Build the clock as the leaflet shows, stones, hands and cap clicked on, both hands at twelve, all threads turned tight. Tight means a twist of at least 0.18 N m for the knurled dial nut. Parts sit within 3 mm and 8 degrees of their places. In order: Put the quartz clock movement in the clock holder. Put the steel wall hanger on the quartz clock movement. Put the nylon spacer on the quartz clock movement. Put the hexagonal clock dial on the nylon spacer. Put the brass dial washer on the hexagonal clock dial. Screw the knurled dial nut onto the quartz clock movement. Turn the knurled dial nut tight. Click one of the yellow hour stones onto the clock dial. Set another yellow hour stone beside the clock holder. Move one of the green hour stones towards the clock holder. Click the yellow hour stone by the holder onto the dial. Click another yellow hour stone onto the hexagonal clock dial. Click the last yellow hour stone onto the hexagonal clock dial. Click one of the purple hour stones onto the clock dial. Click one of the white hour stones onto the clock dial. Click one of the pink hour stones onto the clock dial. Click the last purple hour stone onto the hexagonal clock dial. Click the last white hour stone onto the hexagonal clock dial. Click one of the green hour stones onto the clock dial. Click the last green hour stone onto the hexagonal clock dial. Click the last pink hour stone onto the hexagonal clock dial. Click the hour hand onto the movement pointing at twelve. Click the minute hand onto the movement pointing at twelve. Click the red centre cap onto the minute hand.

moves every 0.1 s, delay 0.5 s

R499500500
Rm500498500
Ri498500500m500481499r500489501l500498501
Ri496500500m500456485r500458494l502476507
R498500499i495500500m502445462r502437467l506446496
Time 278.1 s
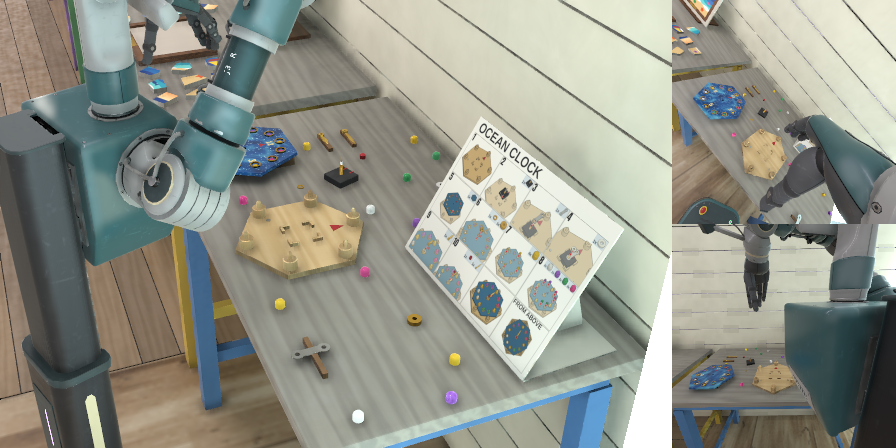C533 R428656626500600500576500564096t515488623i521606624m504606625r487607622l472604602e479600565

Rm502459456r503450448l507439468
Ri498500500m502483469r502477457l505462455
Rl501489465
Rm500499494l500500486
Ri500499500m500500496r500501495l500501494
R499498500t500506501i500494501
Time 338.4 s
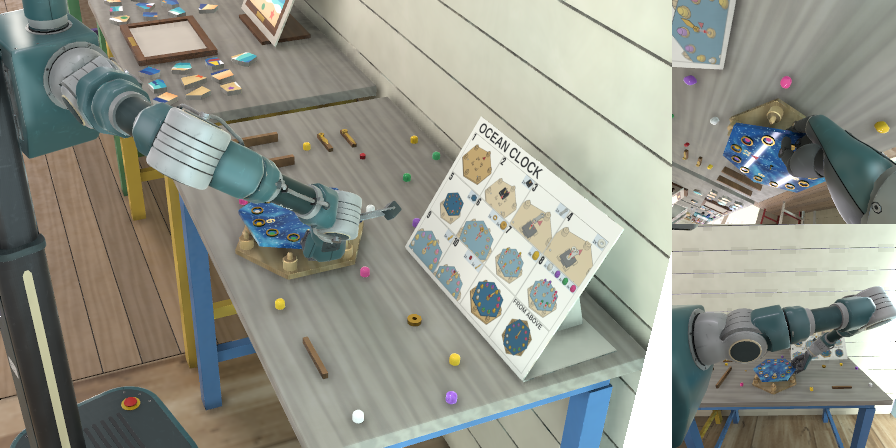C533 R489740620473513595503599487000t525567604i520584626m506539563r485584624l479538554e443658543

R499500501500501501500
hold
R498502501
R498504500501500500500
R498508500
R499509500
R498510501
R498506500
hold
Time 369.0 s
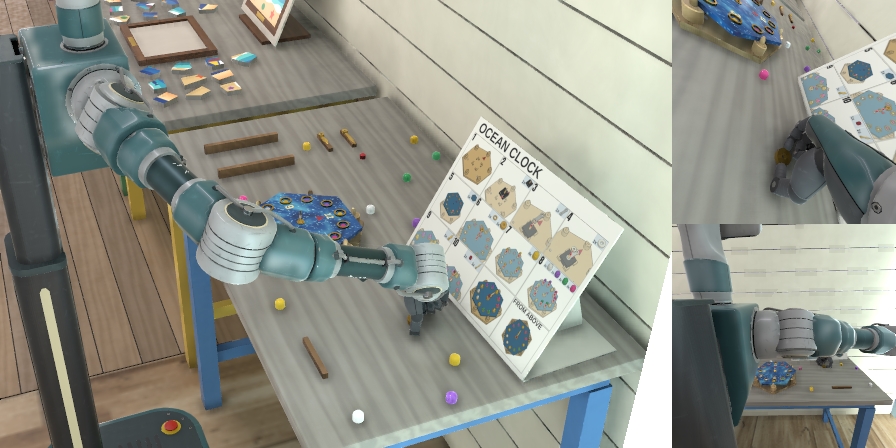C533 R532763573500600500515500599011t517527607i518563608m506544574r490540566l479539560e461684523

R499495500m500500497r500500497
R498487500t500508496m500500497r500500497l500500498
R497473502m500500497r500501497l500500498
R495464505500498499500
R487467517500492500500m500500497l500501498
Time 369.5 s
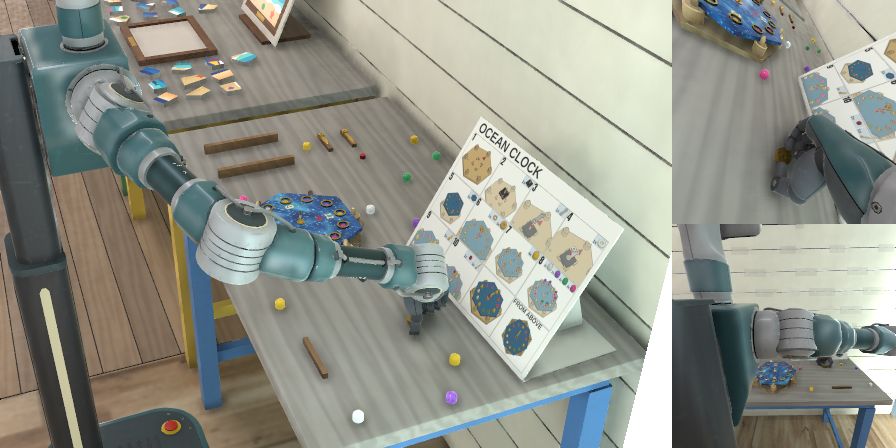C533 R532763573500600500515500599010t518529606i518564607m506544569r490540561l479540555e461685523

R478478528500485500500r499501498
R471487536500481501500
R470491537500481500500m500501499r500501499l500501499
R470493537500481500500
R470494537500481500500m500501499r500502499e508501507
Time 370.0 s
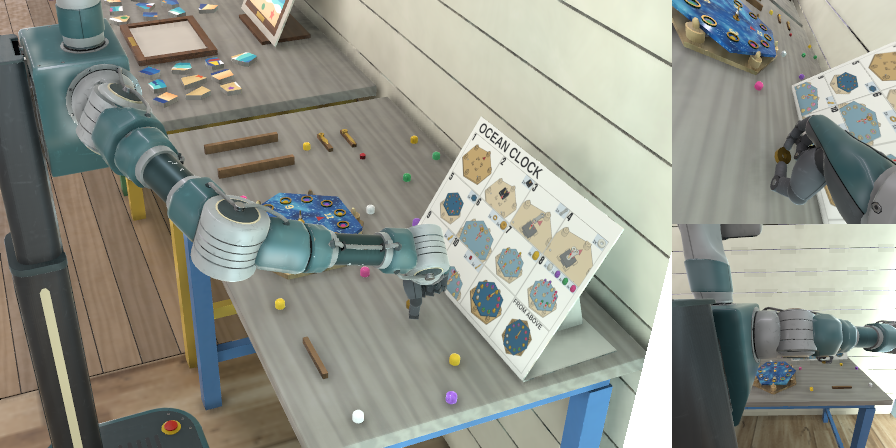C533 R530751575501600500511500599010t518529606i518564608m507544565r490541558l479540553e459680520

R469494537500480501500e511502510
R469494537500480501500e512502511
R470494537500481501500
R470494537500481500500
R470494537500481500500
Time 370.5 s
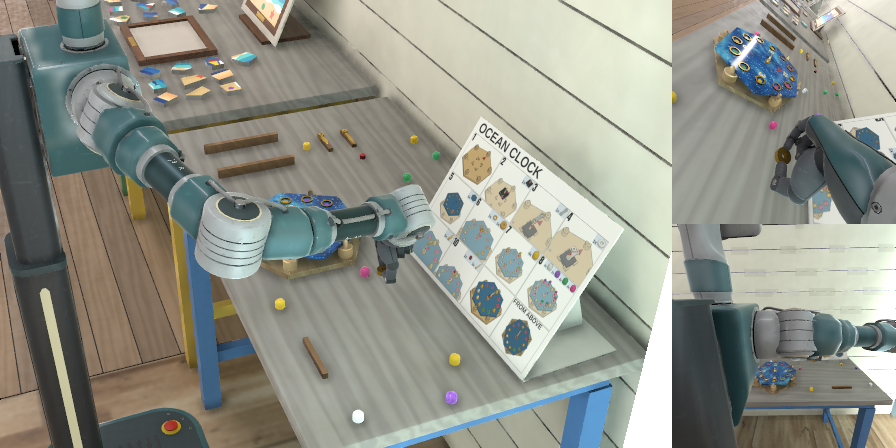C533 R516747593501600500478500598010t518529606i518564608m507545563r490542556l478541551e461681522

R469494537500481500500
R469493537500481501500
R469494537500481501500e519505525
R470494537500481501500e520504528
R470494537501481500500e519505529
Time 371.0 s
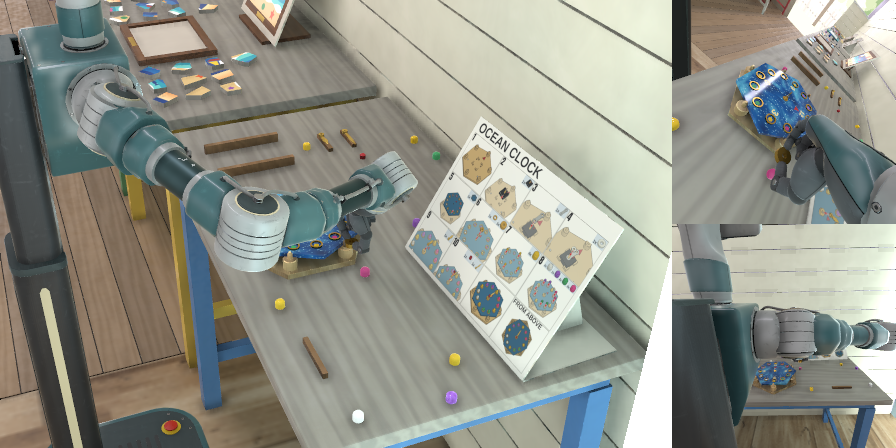C533 R501744610501600499447501585010t518529606i518564608m507545563r490543556l478542551e468683529

R471495535501482500500e517506529
R473497531500484500500
R481503522500489500500
R489509512500494500500
R496508504
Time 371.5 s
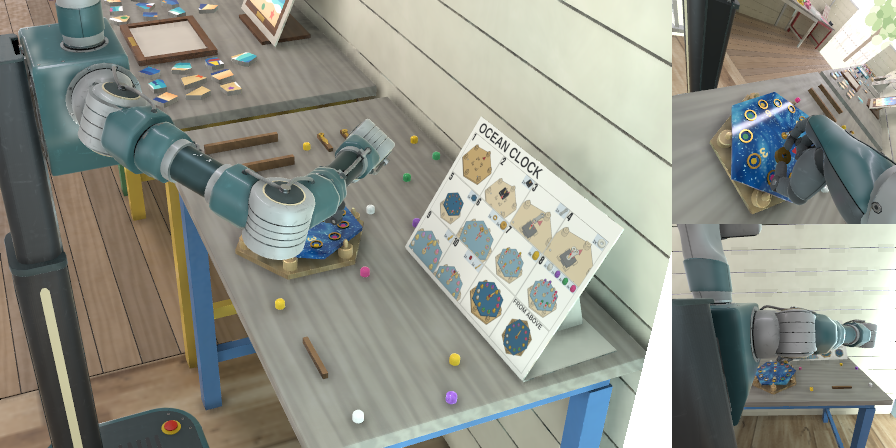C533 R486741628500600500422500563010t518529606i518564608m507545563r490543556l478542551e477686542

R498504501500499500500t499508497i502489494
R499500500
hold
hold
hold
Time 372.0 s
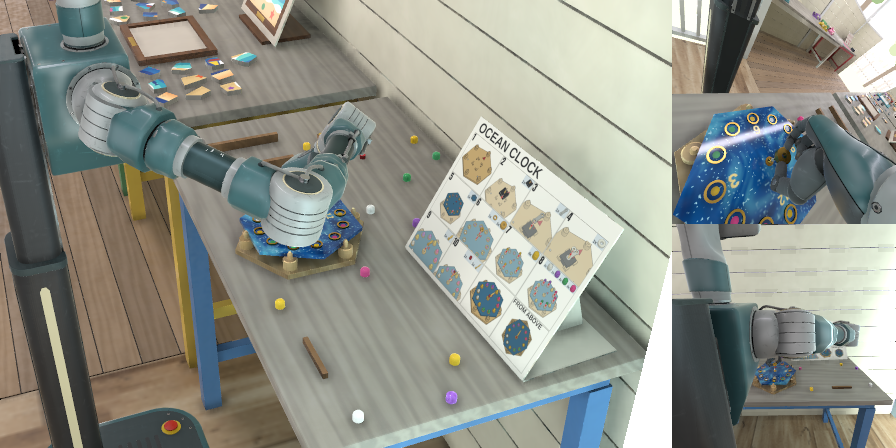C533 R478743637500600500412500548010t518529606i518564608m507545563r490543556l478542551e481689551

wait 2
R499501500
R499502500
R499504500
R499508501
R499513501
R498515500
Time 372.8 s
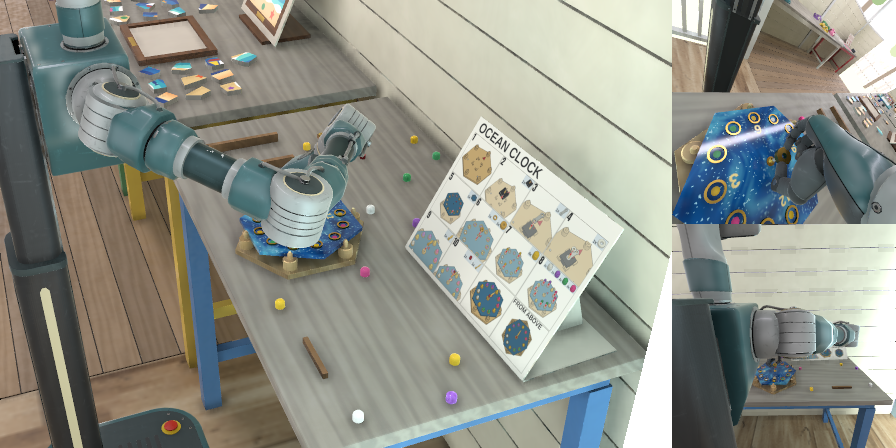C533 R478743637500600500412500548010t518529607i518564608m507545563r490543556l478542551e481689551

R498514500
R499509501
R499504501
hold
hold
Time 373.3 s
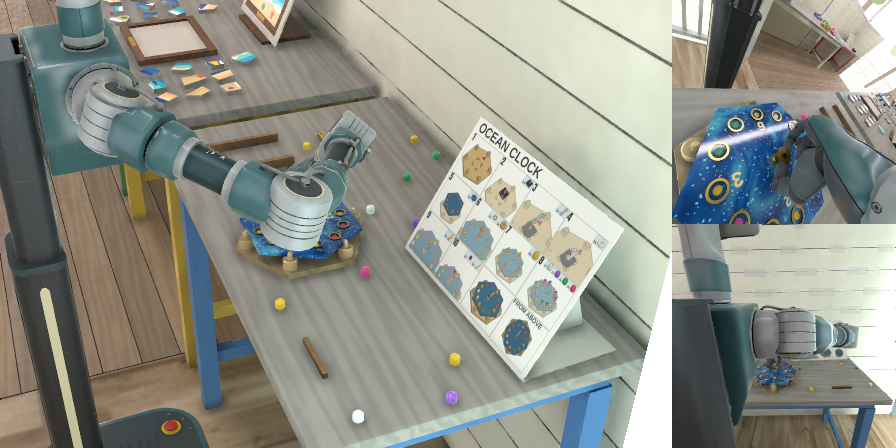C533 R478748637500600500412500548010t518529607i518564608m507545563r490543556l478542551e481691552

hold
R499496500
R499490500
R499486501
R498485501
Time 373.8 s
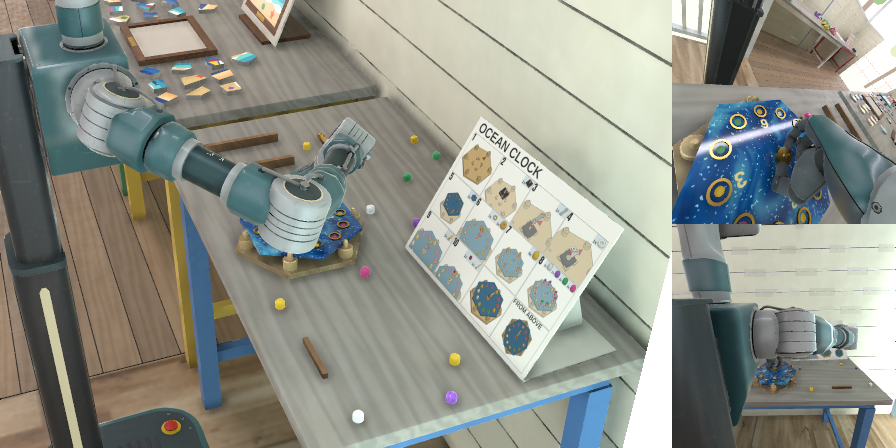C533 R478750637500600500412500548010t517529606i519563607m507545563r490543556l478542551e481692552

R498490500
hold
hold
hold
hold
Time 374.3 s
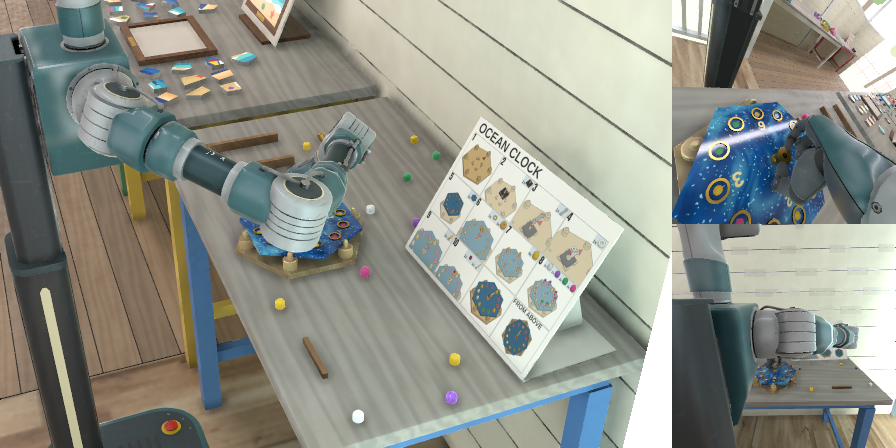C533 R478746637500600500412500548010t517529606i519564608m507545563r490543556l478542551e481690551

hold
R499499501
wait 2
R499500501501500501500
R499501501
R499502501501500501500
R498503501
R498507501
R499510500e500501500
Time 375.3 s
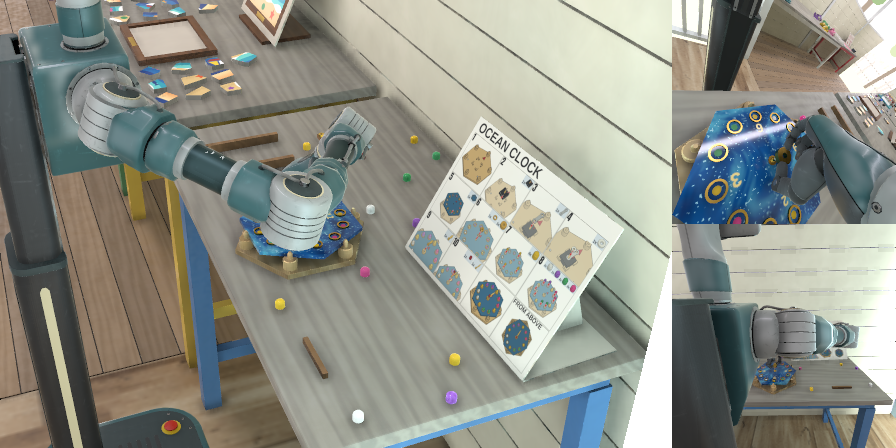C533 R478745637499600501412499548010t517529606i519564608m507545563r490543556l478542551e481690551

R499513500
R499512500
Rt501507497
hold
R499503500
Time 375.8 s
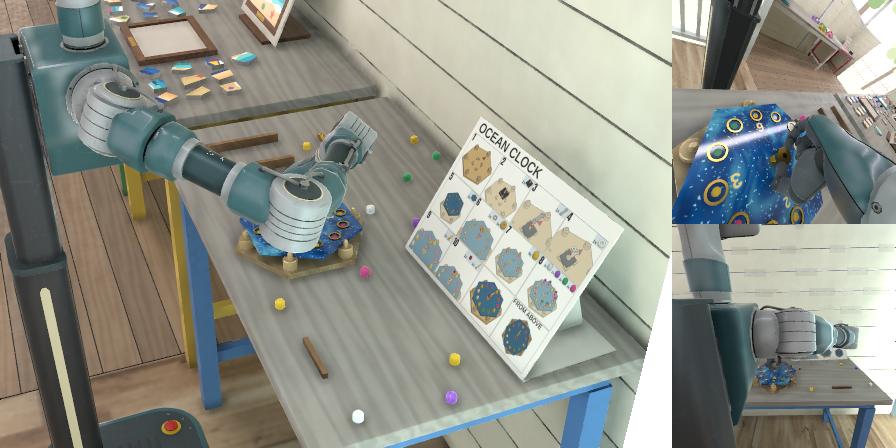C533 R478748637499600501412498548010t517529606i519564608m507545563r490543556l478542551e481691551

hold
hold
R499497500
R499491500
R498486501
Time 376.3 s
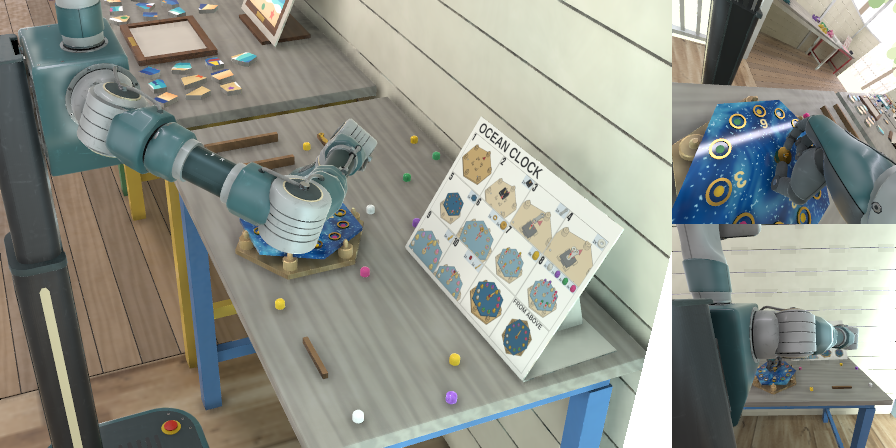C533 R478750637499600502412498548010t518530606i519563607m507545563r490543556l478542551e481692551

R498485501
R498489501
hold
hold
hold
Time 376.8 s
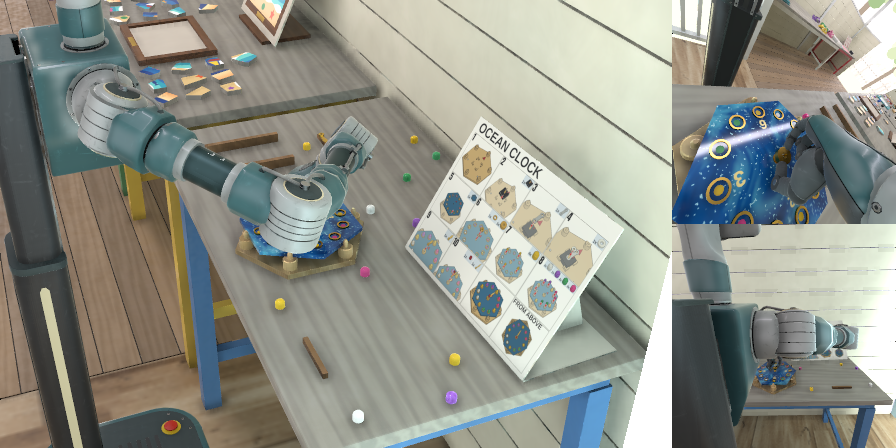C533 R478747637499600501412498548010t518530606i519564608m507545563r490543556l478542551e481691551

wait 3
R499500500
R499501500
R499502500
R499504500
R499507500
R499511501
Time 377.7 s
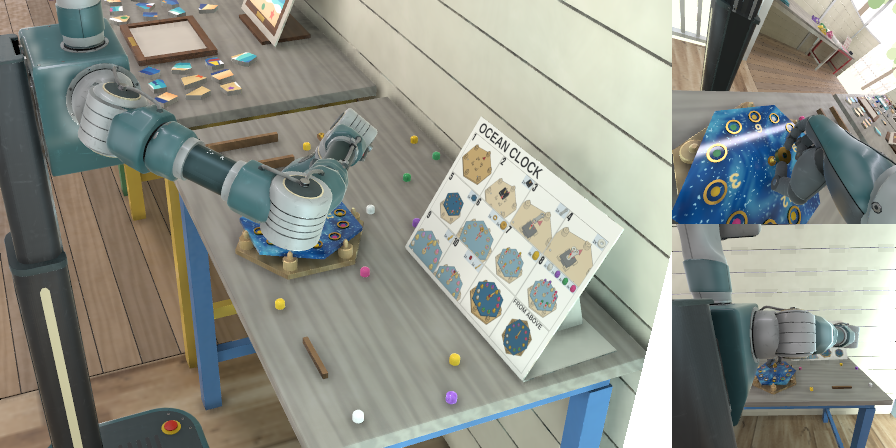C533 R478745637499600501412498548010t518530606i519564608m507545563r490543556l478542551e481690551

R499513501
R499512501
R499507500
hold
R499504500500500500500
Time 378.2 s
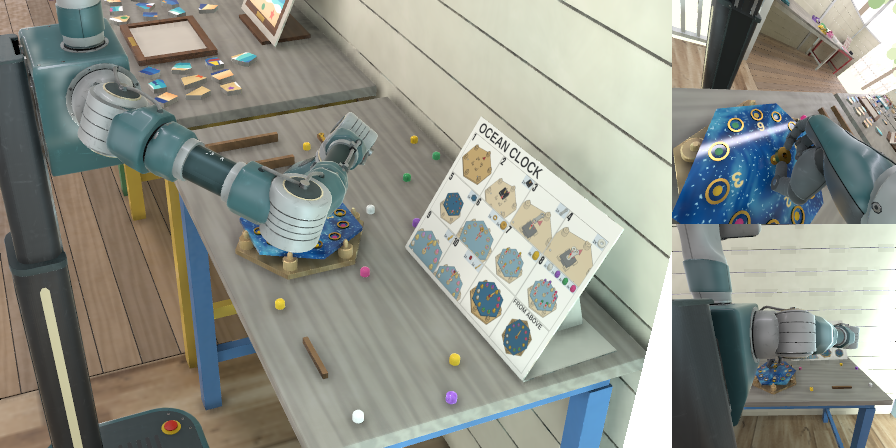C533 R478748637499600501412498548010t518530606i519564608m507545563r490543556l478542551e481691551

hold
Rt500506499
hold
hold
R499498500
R499492500
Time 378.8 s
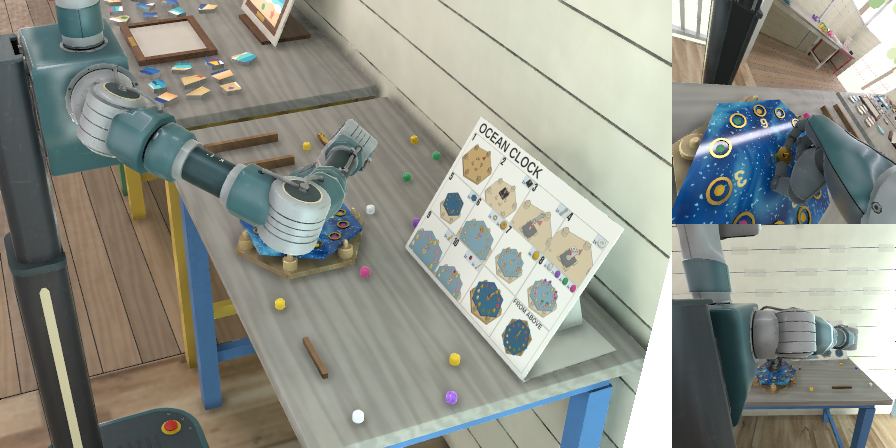C533 R479750637498600502412498548010t518530606i519563607m507545563r490543556l478542551e480692551

R499487500
R498484500e501491497
R498489500e501493499
Re501496500
hold
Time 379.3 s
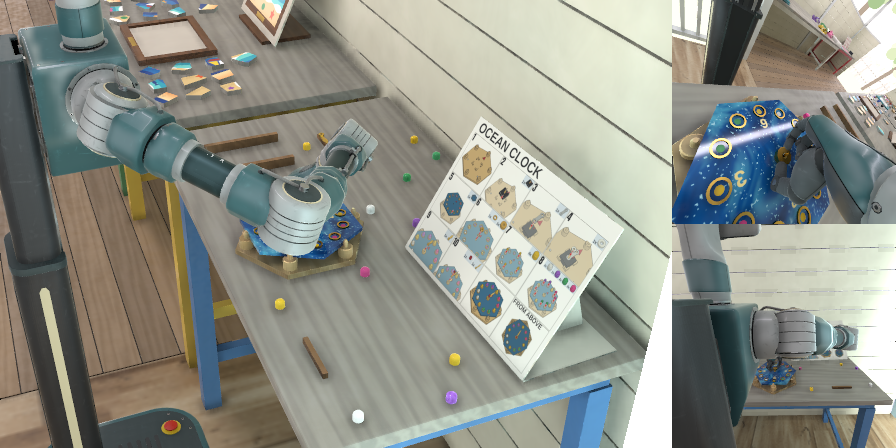C533 R479749637498600502412498548010t518529607i519563607m507545563r490543556l478542551e480692551

hold
R499499501
hold
hold
R498500502
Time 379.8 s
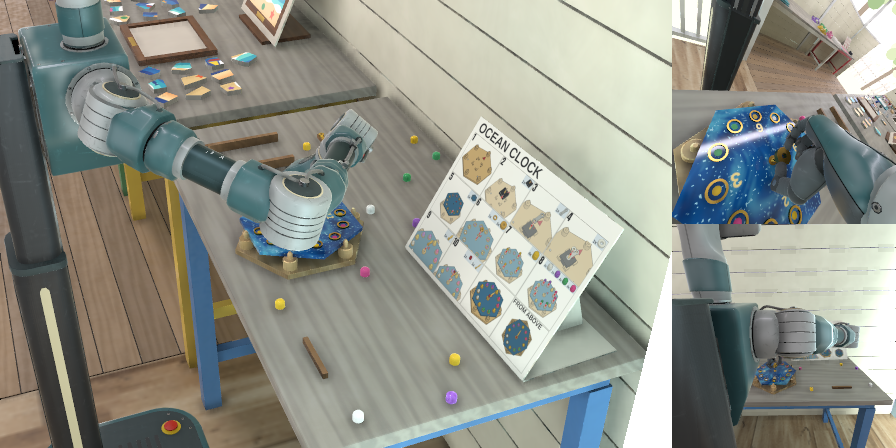C533 R479745637499600502412498548010t518529607i519563607m507545563r490543556l478542551e481690551

R498501502
R498502502t500508497
R499503501
R499506501
R498510500
R498512500
R498511500
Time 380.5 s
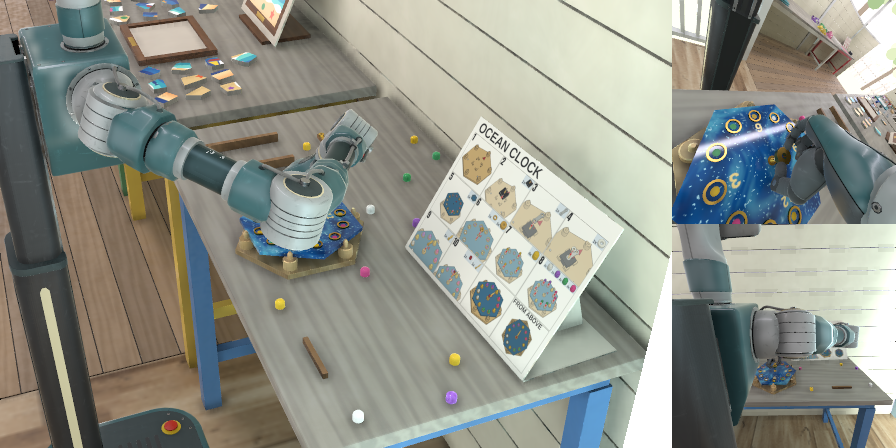C533 R478745638499600502412498548010t518529607i519563607m507545563r490543556l478542551e481690551

R499507501
hold
hold
hold
hold
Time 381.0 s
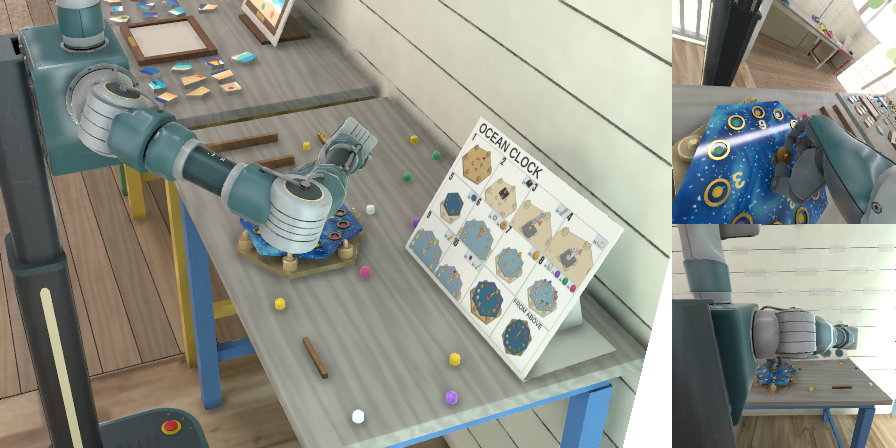C533 R478750638498600502412498548010t518529607i519563607m507545563r490543556l478542551e481692552

R499499500499500499500
R499498500498504498500
R500499500498521498500
R500500499499540499500
R501500498500551499500e480491461
R501500498501553500500
R501499498501550500500
R500499498501546500500
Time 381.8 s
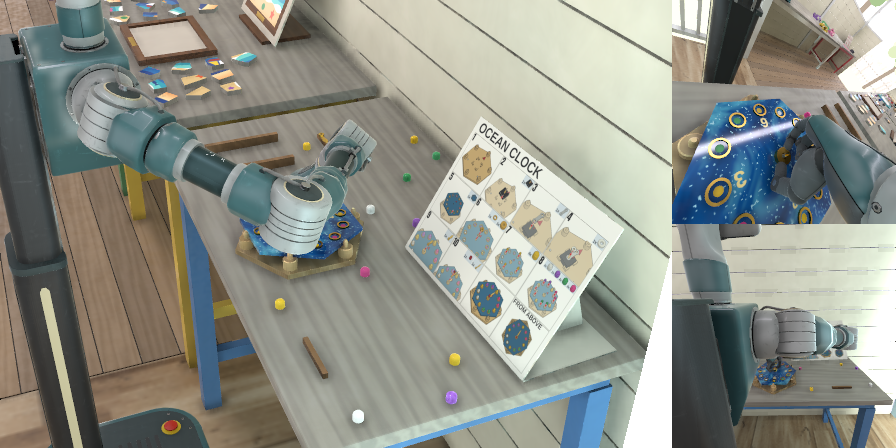C533 R478751638500600500414500551010t518529607i519563608m507545563r490543556l478542551e480692550

R500500498500544499500
R499500498500542499500
R498500498500542499500
R498500498500545499500
R498500498500549499500
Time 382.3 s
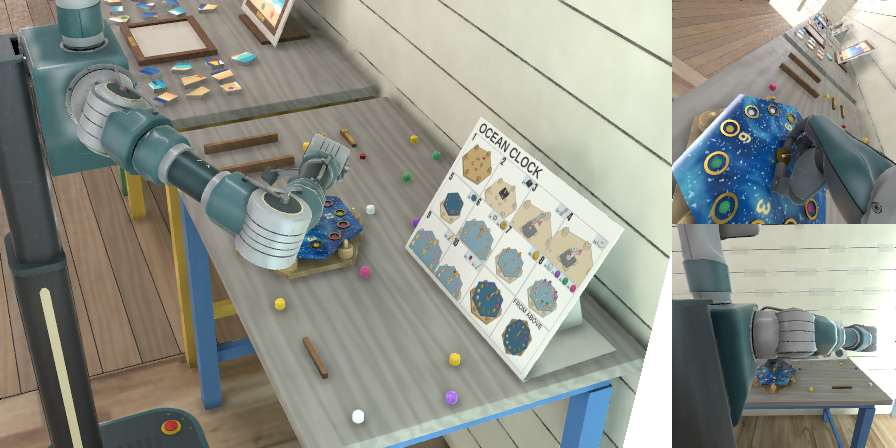C533 R479751637500600500481500598011t517529607i519563608m507545563r490543556l478542551e471688535

R498500498500553499500
R497500499500554499500
R497500499499555500500
R496499500499553500500
R496499500499538499500
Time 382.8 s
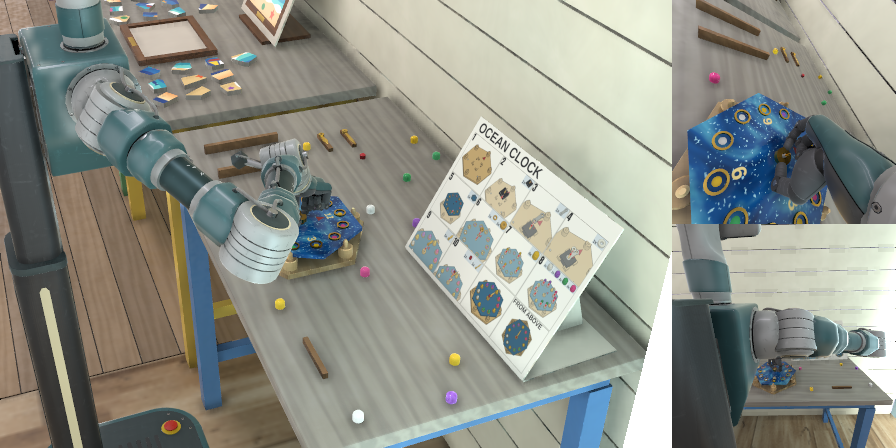C533 R479751637500600500553500585010t517529607i519563608m507545563r490543556l478542551e468695534

R497499500499518499500
hold
hold
hold
hold
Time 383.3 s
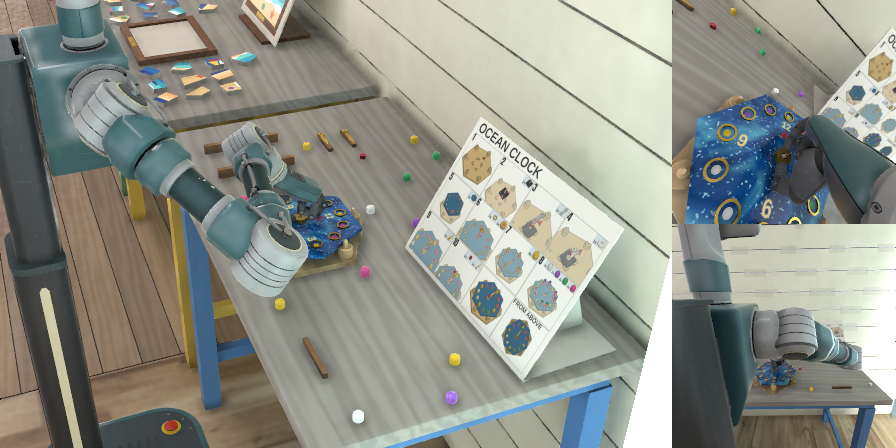C533 R479751636500600501599500510011t517529607i519563608m507545563r490543556l478542551e471714553

hold
Rt501505498i501494497
R498498500500496500500t500501500i500499500
R499498501500478500500t500499500i500501500e499481477
R500498502499459500500t500498500i500501500
R501498501499448500500t499497500i500502499
R500499502500446501500t499497500i500502499
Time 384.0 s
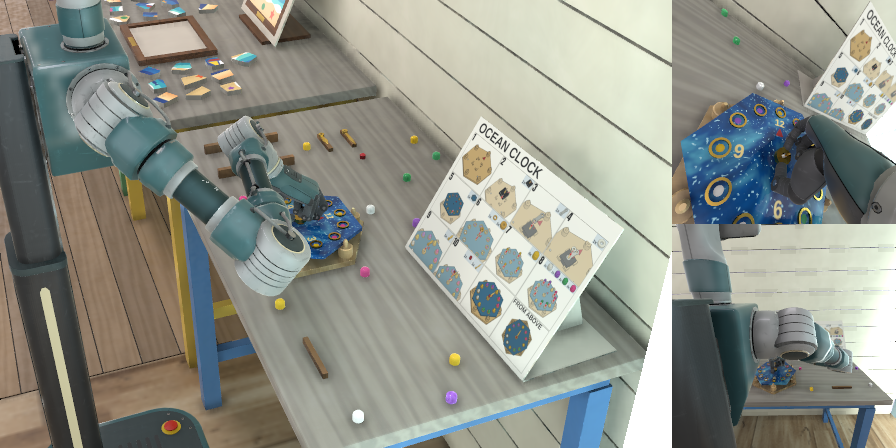C533 R479751636500600500600500502011t518529607i519563608m507545563r490543556l478542551e471715554

R500499502501446501500t499496499i500504499
R500500502501447501500t500498500e496462475
R500499502501450500500t500499499i499502500m500499504r500499502l500499502
R501498502501455500500t500501500m500499506r500498506l500499503
R500498502501457501500m500500506r500499504l501497504
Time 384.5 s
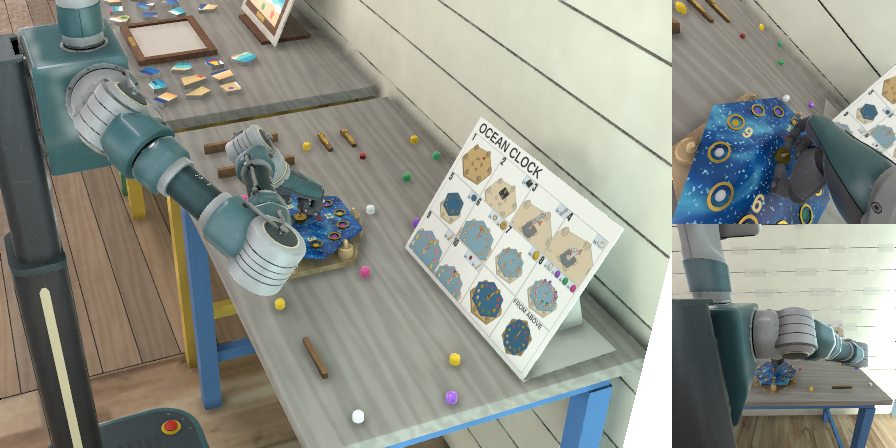C533 R479750636500600499572501569016t517525608i518567607m507545563r490543556l478542551e469701538

R500499502501458501500t500501500m500500506r500497504l501499505
R499499503501457501500m500500505r500498504
R498500502500454501500m500499504l500500503
R497500502500449500500
R497500502500446500500m500500501r500500502l500500502e521505536
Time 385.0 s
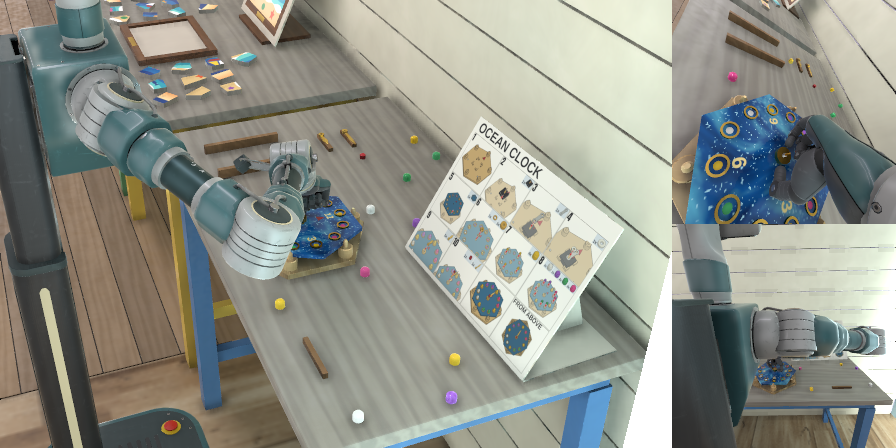C533 R479750637500600499507501600018t517524607i518569607m507544568r490541560l478540554e470688533

R496499503500445501500
R496499502499445501500m500500501
R496500501499445500500r500501501
R497500500499444500500e518496546
R497499500499444500500e517489547
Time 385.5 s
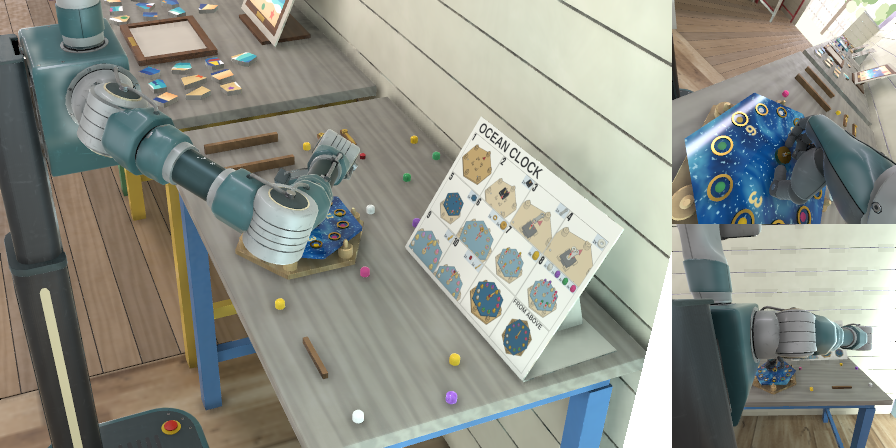C533 R479750637500600500425500566017t517524607i517569607m506544574r490539565l478539559e478690545

R498499500499445499500
R497500499499445499500e509492539
R497500499499444499500e510476539
R498499499499445499500e510464539
R500499499499460499500
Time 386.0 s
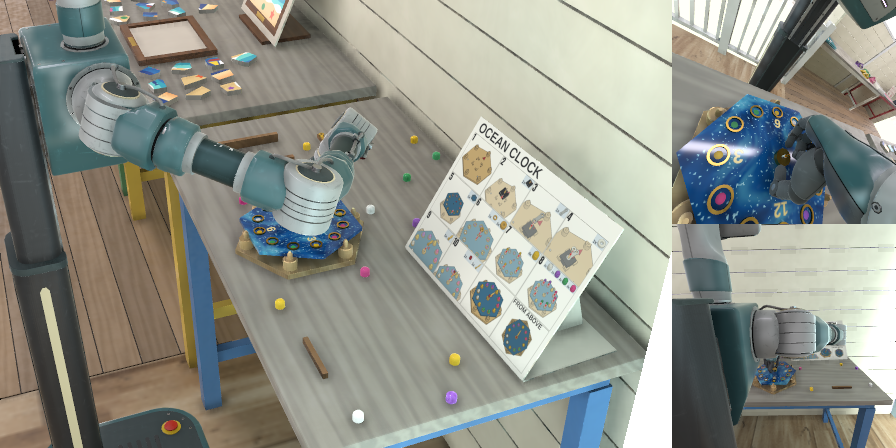C533 R478750637499600501401500486017t517524607i517569607m506543574r490540566l478539560e487689567

R499499499499481499500
hold
R499500500
hold
hold
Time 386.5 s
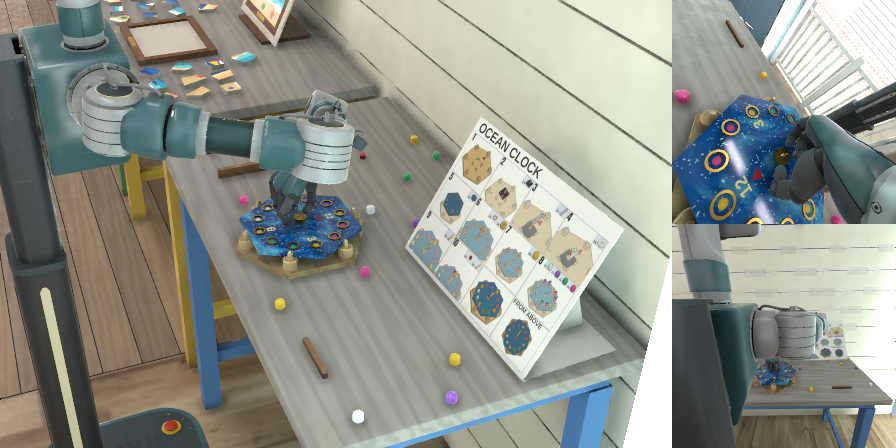C533 R477750637500600500449500414017t517524607i517569607m506543574r490540566l478539560e491678584

R499500501t500501500
Rt500505500i500496501
hold
Ri500495500
Rt500497500i501495500
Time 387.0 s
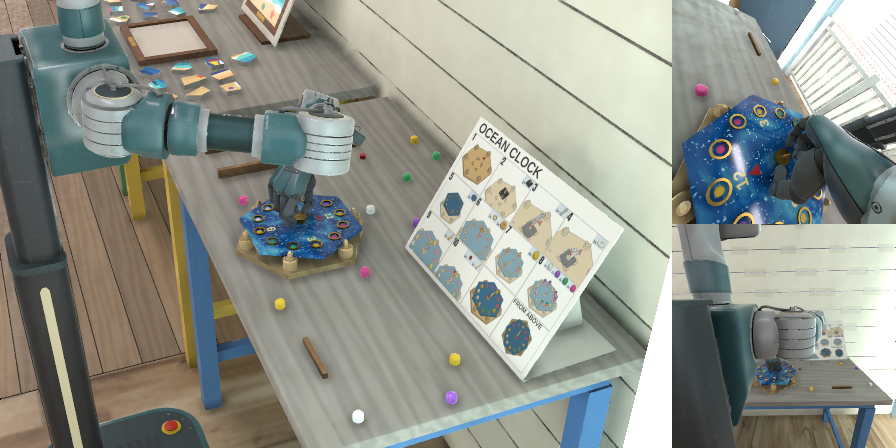C533 R477750637500600500452500412017t517524607i517569607m506543574r490540566l478539560e491678585

R498500500500503500500i501495500
R499501501500522500500t500501498i500497498m500500499r500500499l500500499e499502490
R500501502500544500500t501507497i501495496m500500497r500500497l500500497
R501501502500557500500t501510497i501493496l501500497e496506467
R501501501501560500500t501507498m500500497r500500497
R501501500501560500500t501508497i501490496m500500497r500500497l501501498e492503456
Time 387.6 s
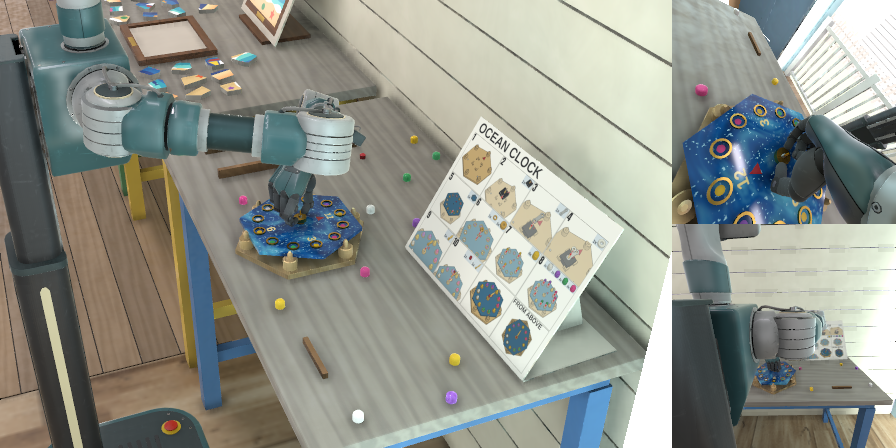C533 R477750637500600500451500413013t517526607i518563608m507543574r490540566l478539560e491678585

R501501500501560500500t501508497m500500497l501500498
R501501500500559500500i502490496m500500497r500500497l500500498
R501502499500560500500m500500497r500500497l500500498e482498450
R501502499501560499500
R501502499501559499500m500500497r500501498l500501498
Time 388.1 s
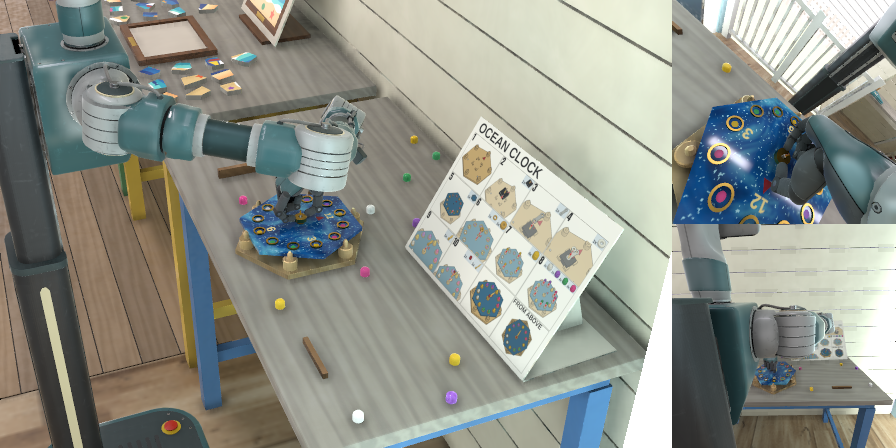C533 R478750637500600500403500474010t517529606i518564607m507544571r490540563l479539557e489681569

R500501498501552499500
R500502498501546500500e484490473
R500502499500541499500m500501498r499501498l500501498
R499502499500539499500e488499483
R499502499500537499500
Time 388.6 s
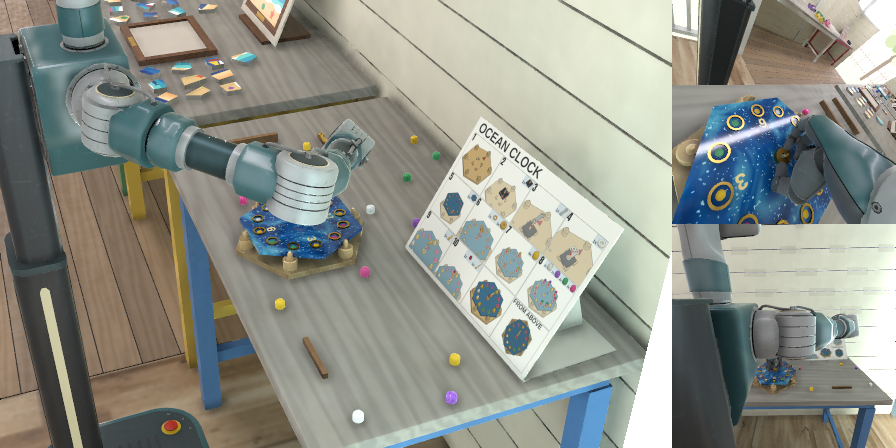C533 R479750637500600499435501576010t517529606i518564608m507544566r491540558l479540553e480679546

R498502499501537500500r500502499
R498502499500539500500
R498502499500541499500
R498502499499544499500
R497502500500550499500
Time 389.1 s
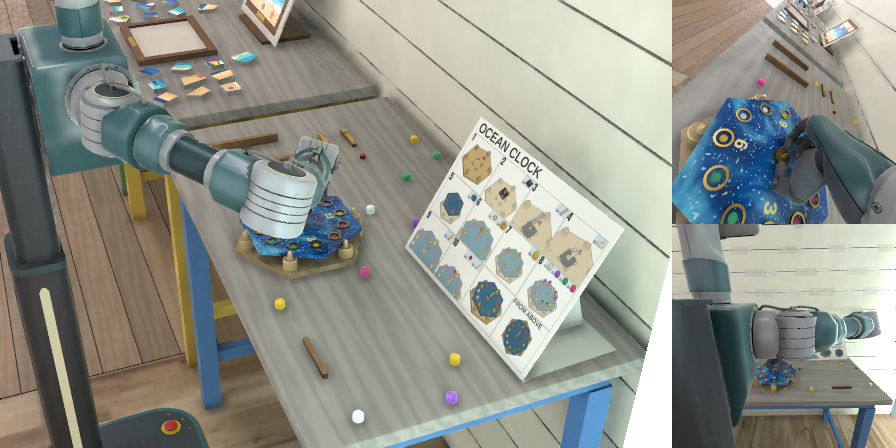C533 R479750637500600499496501600010t518529606i518564608m507545563r490542556l478542551e474678535

R497502500500556499500e515530533
R497501500500559499500
R497501501499558499500
R497501501499549499500
R497501501499538499500e506524539
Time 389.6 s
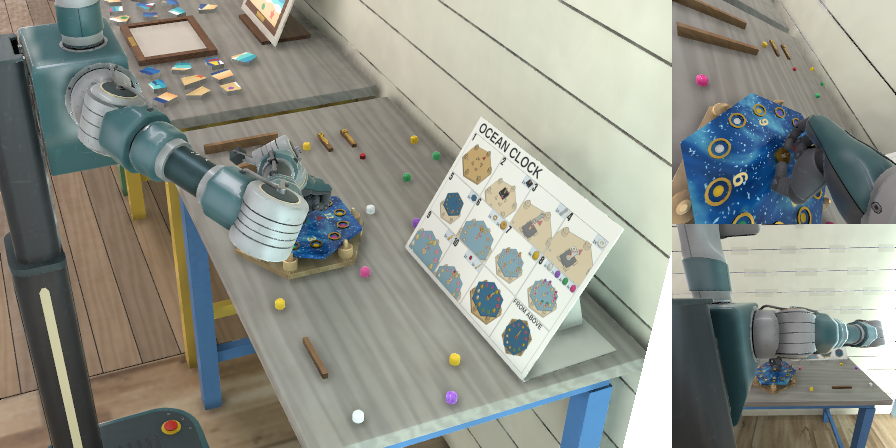C533 R479750636499600500562501578010t518529606i518564608m507545563r490543555l478542551e473688537

R497501501499532500500e508510534
R498501501499527500500e515489531
R498501501499516499500
Re506490509
hold
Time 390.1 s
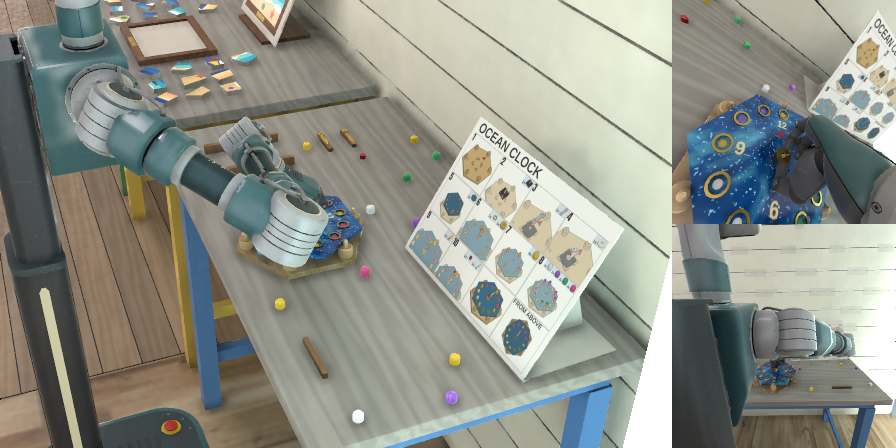C533 R479750636500600501600500498010t517529606i518564608m507545563r490543555l478542551e479703559

hold
hold
hold
hold
R499500501t501504498i501494497
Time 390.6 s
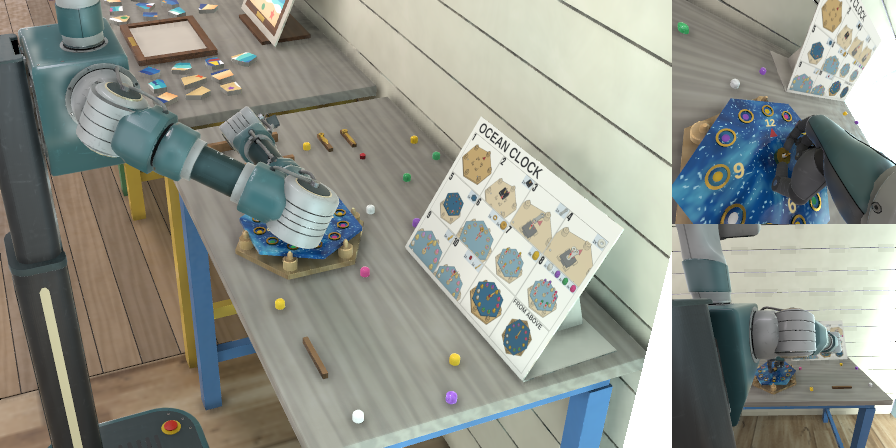C533 R479751636500600501595500468010t517529606i518564608m507545563r490543555l478542551e483699567

R499499501499495500500t500501500i500499500e504488498
R500499501499478500500t500499500i500501500e505474483
R501499501500459500500t500498500i500502500
R501499500500447500500t500497500i500502500
R500499499500443500500t499497500i500503500
R500499500500442500500t499496501i500503500
R500499501500443500500t499498500i499503500m500500502r500499501l500499501
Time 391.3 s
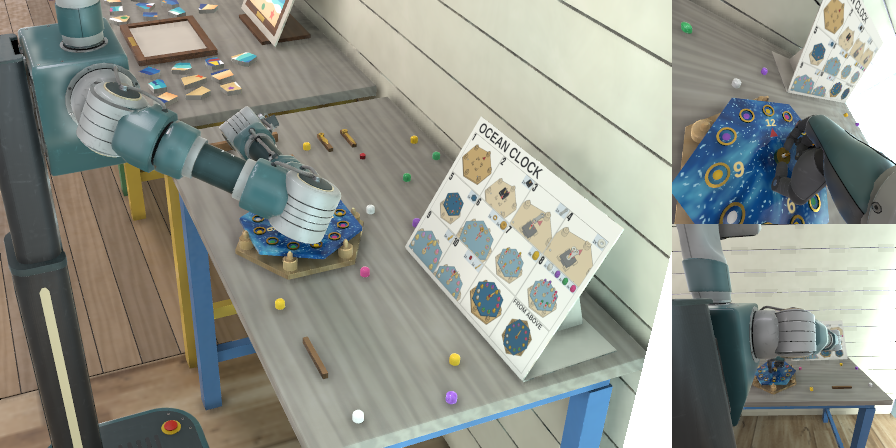C533 R479751636500600500598500479011t517529606i518565608m507545563r490543555l478542551e485695566

R500499502500447500500t500499500m500499506r500499502e483473466
R500499502501450500500m500498507r500498506l500499504
R500498503501456500500m500499507r500499504l500499504
R500498502501462500500t501500500m500500505r500497504l501499506e502474500
R499498502501467500500r500499505
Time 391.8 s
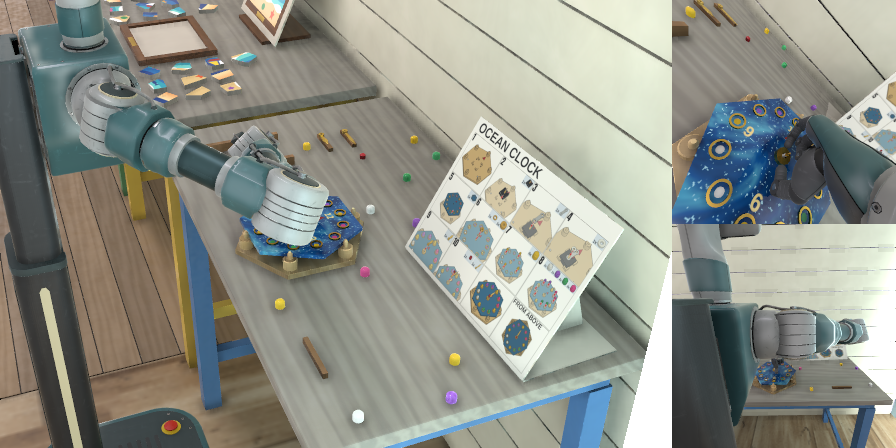C533 R479751636499600499575501566018t516524607i518569608m507545563r490543556l478541551e477682541

R500499502501470500500m500501502l501499504
R500499502500471500500r500501503l500500502
R499500502500470500500l500500501e505505507
R497500501500469500500r500500501
R496501500500466500500
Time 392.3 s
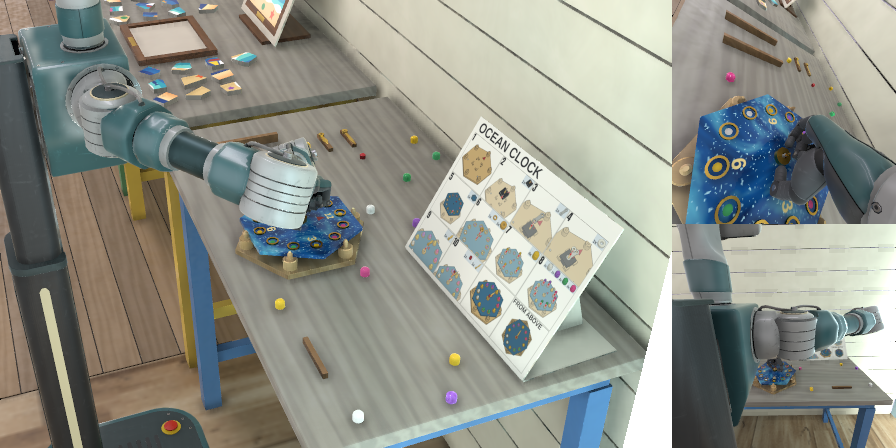C533 R479750637500600499512501599018t517524607i517570608m507543573r490539563l479539557e476669538

R497500502500457500500
R497500503499449500500e517511532
R496499503499444501500
R496499502499443500500e518506543
R496500501500443500500e516505545
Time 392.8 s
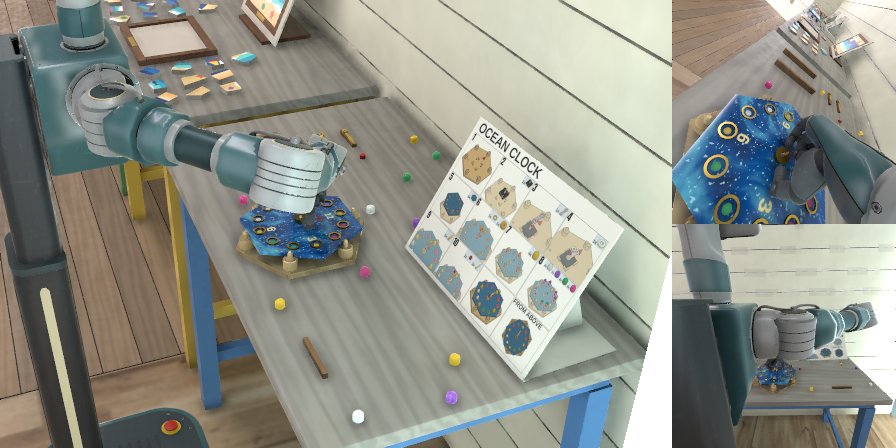C533 R479750637500600500460500592018t517524607i517570608m507544574r490540566l479539559e479670543

R496500500499444500500e514501547
R496500500499444500500e512497549
R497499500499443499500
R498499499499443499500
R498500498498443499500e503496538
